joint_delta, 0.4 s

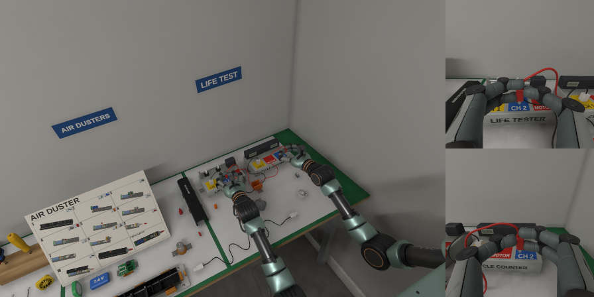R joints 36 -12 82 -8 -34 86, 805 -142 927, 99 6 -11, 6 -100 4, 4, tips 0 -12 129, 12 6 129, -12 11 130. L joints 35 -8 83 -1 -34 85, 804 164 927, 99 -8 -10, -8 -100 1, 2, tips 0 13 129, 12 -1 130, -12 -11 130. Torso joints 522. Base. Camera 79 409 1731, 72 -25 -65, -42 -90 -12

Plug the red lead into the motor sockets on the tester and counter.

R594485309476593530496t500513492i500492495m500489493 L596484306620585384498t500486491i500510493m500511494 B500500500
